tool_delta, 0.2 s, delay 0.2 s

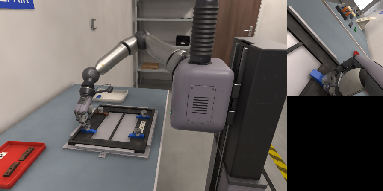R -228 416 669, 0 100 0, -24 0 -97, 10, tips 13 24 104, 12 55 105, 6 38 53, -9 36 47. Base. Camera 458, 0 40 92, 100 0 0

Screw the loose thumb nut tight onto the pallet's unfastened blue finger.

R501499499500500484505t500496500i500504500m500500500r500500500
